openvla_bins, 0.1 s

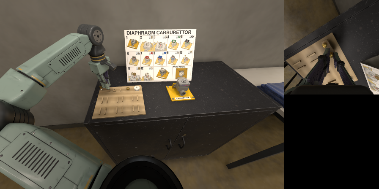R -195 -55 571, 0 71 71, 41 -65 64, 10. Camera 422, 0 -71 -71

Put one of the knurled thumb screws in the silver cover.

128 126 126 128 128 128 16
